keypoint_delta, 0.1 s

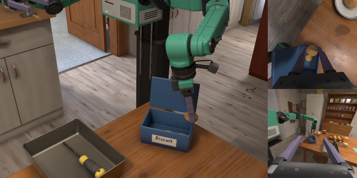R -349 293 1050, 86 10 -50, -50 0 -87, 80. L 179 536 723, 24 97 -3, -12 0 -99, 41. Camera 663, 0 53 85, 100 0 0

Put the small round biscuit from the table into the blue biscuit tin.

R500500500500500500500500500 L485498513504502514484502506
